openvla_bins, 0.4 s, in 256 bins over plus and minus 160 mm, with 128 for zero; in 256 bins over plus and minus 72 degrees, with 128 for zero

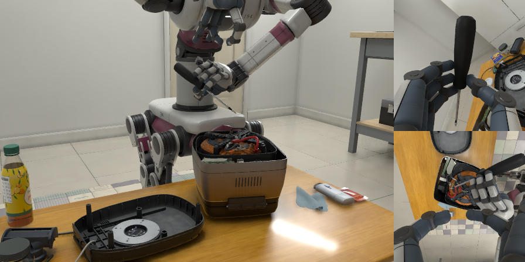R 69 -215 930, 0 96 29, -54 -25 81, 22, tips 0 -22 129, 23 100 132, 0 17 130, -23 102 129. L 10 -126 996, -47 22 -85, -48 75 46, 15, tips 0 18 144, 23 -16 146, 0 -15 146, -23 -6 146. Camera 477, 1 -97 -26

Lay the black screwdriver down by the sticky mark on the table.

146 133 121 126 173 140 39 128 129 129 128 128 128 128 132 130 128 130 126 118 125 134 109 137 93 1 128 128 128 128 128 128 128 128 128 128 128 128
